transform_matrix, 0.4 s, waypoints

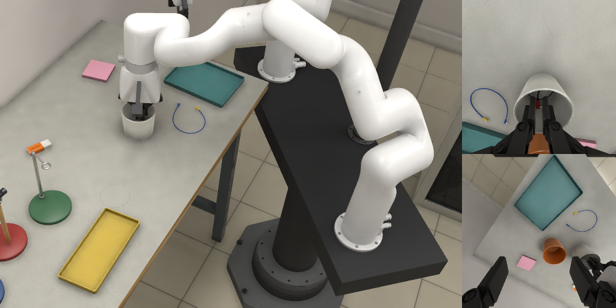R 415 -275 236, 0 0 -100, 0 100 0, 89. L 555 -66 89, 0 0 -100, 97 -26 0, 10. Camera 759 1096 1198, -26 -63 -73, -96 27 10
right matrix: -1.000 0.000 0.000 0.415 0.000 1.000 0.000 -0.275 0.000 0.000 -1.000 0.236; gripper: 0.089
left matrix: 0.261 0.965 0.001 0.555 0.965 -0.261 0.002 -0.066 0.002 0.000 -1.000 0.089; gripper: 0.010

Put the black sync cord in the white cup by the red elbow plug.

left matrix: -0.145 0.989 -0.002 0.559 0.989 0.145 0.000 -0.071 0.001 -0.002 -1.000 0.062; gripper: 0.000
